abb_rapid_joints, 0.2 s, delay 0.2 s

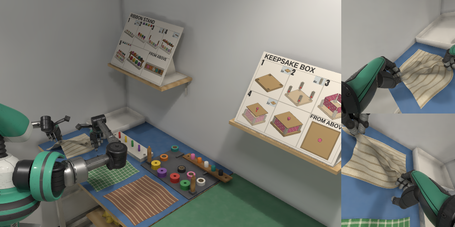R joints 98 48 -79 82 80 -62 7, 666 -215 20, -12 -5 -99, 89 44 -13, 34, tips 15 24 124, 23 75 126, 4 71 126, -12 70 122, -28 71 109. L joints 105 16 -87 92 44 -89 104, 629 -38 80, 18 -17 -97, -90 -42 -9, 0, tips 15 -44 124, 21 -58 125, 4 -56 125, -13 -52 122, -27 -54 109. Torso joints 113. Base. Camera -1042 -759 1165, 88 7 -47, 8 -100 1
T_ROB_R: MoveAbsJ [97.7,48.1,-79.2,81.6,80.1,-62.5,7.0], vmax, fine, tool0;
T_ROB_R: g_MoveTo 33.8;
T_ROB_R: Set_thumb [15.1,24.3,124.5];
T_ROB_R: Set_index [22.8,75.1,126.2];
T_ROB_R: Set_middle [4.0,71.2,126.4];
T_ROB_R: Set_ring [-12.2,69.7,121.8];
T_ROB_R: Set_little [-28.1,71.4,108.9];
T_ROB_L: MoveAbsJ [105.5,16.1,-86.6,92.4,43.6,-89.4,104.3], vmax, fine, tool0;
T_ROB_L: g_MoveTo 0.0;
T_ROB_L: Set_thumb [14.6,-43.6,124.1];
T_ROB_L: Set_index [20.7,-57.8,124.5];
T_ROB_L: Set_middle [4.4,-55.7,125.0];
T_ROB_L: Set_ring [-12.6,-52.2,121.6];
T_ROB_L: Set_little [-27.3,-54.1,109.4];
Set_torso [113.4];
Set_base [0.0,0.0,0.0];

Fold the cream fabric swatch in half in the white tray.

T_ROB_R: MoveAbsJ [96.9,51.0,-79.1,83.6,80.5,-63.0,6.3], vmax, fine, tool0;
T_ROB_R: g_MoveTo 28.2;
T_ROB_R: Set_thumb [15.0,24.5,124.5];
T_ROB_R: Set_index [20.3,65.4,124.0];
T_ROB_R: Set_middle [4.1,69.2,125.4];
T_ROB_R: Set_ring [-12.2,69.8,121.9];
T_ROB_R: Set_little [-28.0,71.5,108.8];
T_ROB_L: MoveAbsJ [105.5,16.0,-86.6,92.3,43.6,-89.4,104.3], vmax, fine, tool0;
T_ROB_L: g_MoveTo 0.5;
T_ROB_L: Set_thumb [19.6,-75.3,106.8];
T_ROB_L: Set_index [20.0,-42.1,117.8];
T_ROB_L: Set_middle [4.4,-47.0,121.0];
T_ROB_L: Set_ring [-12.6,-52.1,121.6];
T_ROB_L: Set_little [-27.2,-54.0,109.4];
